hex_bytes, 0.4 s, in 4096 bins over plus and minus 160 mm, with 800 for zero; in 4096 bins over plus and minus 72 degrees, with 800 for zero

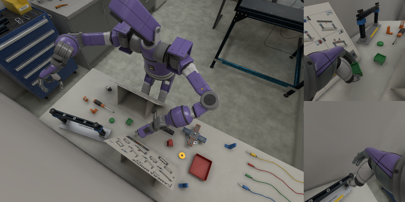R -524 660 477, -4 93 -36, -94 -15 -29, 54, tips 15 12 124, 24 81 125, 6 82 125, -10 40 66. L -64 991 361, -18 94 29, 85 0 52, 35, tips 15 -22 124, 24 -72 125, 6 -73 125, -10 -43 56. Base. Camera 1063, 1 85 52, 100 -1 0

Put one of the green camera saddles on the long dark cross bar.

7FB8087FF8008008006ED800800800800800800800800800800800800A0F5E666B838800761C8D7FD81E80D7FC7F0801800800800800800800800800800
